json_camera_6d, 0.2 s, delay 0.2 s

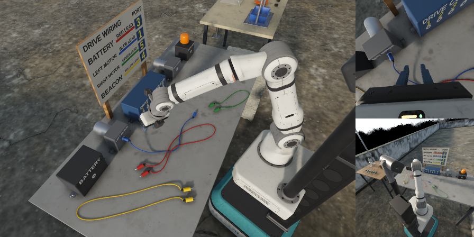R -122 34 953, -33 45 83, 78 -37 51, 30. Base. Camera 852, -1 -64 -77
{"arm": {"position": [-0.122, 0.034, 0.953], "rotation": [-0.534, -0.814, 0.230, 0.780, -0.369, 0.506], "gripper": 0.030}, "base": [0.000, 0.000, 0.000]}

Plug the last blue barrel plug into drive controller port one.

{"arm": {"position": [-0.062, 0.009, 0.975], "rotation": [-0.288, -0.882, 0.374, 0.918, -0.142, 0.370], "gripper": 0.030}, "base": [0.000, 0.000, 0.000]}
